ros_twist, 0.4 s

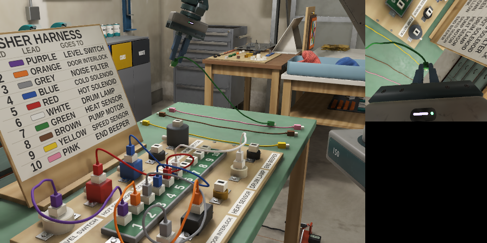R 586 -286 248, 34 8 -94, 92 20 35, 13. Base. Camera 672 871 417, -9 -95 -30, -100 9 0

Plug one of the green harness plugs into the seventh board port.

twist: {linear: {x: 0.009, y: 0.239, z: 0.002}, angular: {x: 0.55, y: 0.17, z: -0.42}}
gripper: {position: 0.000}
cmd_vel: {linear: {x: 0.000, y: 0.000}, angular: {z: 0.000}}
